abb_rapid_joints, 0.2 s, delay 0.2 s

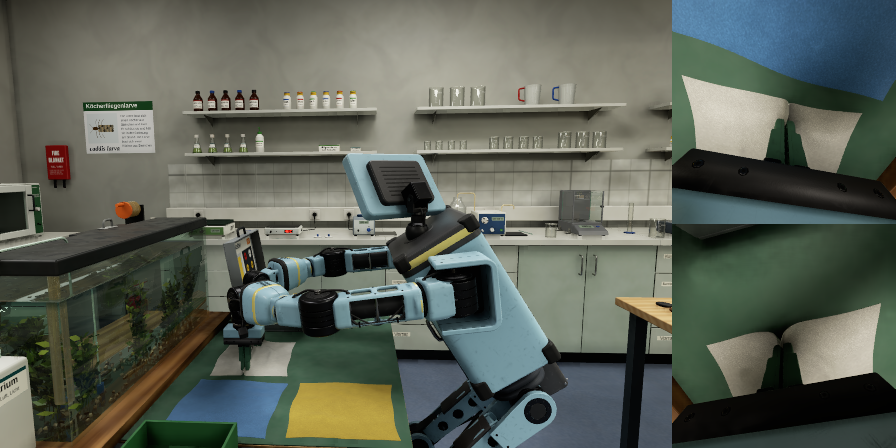R joints 116 8 -90 51 86 -85 -48, 655 -83 15, 0 2 -100, -100 -2 0, 2. L joints 115 11 -87 55 84 -87 -46, 650 96 16, 0 -1 -100, 100 2 0, 2. Torso joints 329. Base. Camera 310 1296 579, 6 -99 -12, -100 -6 -1
T_ROB_R: MoveAbsJ [116.4,8.5,-89.7,51.0,86.4,-85.2,-48.4], vmax, fine, tool0;
T_ROB_R: g_MoveTo 1.8;
T_ROB_L: MoveAbsJ [115.4,11.4,-87.5,54.9,84.2,-86.7,-45.5], vmax, fine, tool0;
T_ROB_L: g_MoveTo 2.1;
Set_torso [329.5];
Set_base [0.0,0.0,0.0];

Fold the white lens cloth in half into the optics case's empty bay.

T_ROB_R: MoveAbsJ [119.3,8.9,-87.9,52.1,87.2,-88.9,-47.8], vmax, fine, tool0;
T_ROB_R: g_MoveTo 0.0;
T_ROB_L: MoveAbsJ [118.3,11.8,-85.6,56.0,85.1,-90.5,-45.0], vmax, fine, tool0;
T_ROB_L: g_MoveTo 5.3;
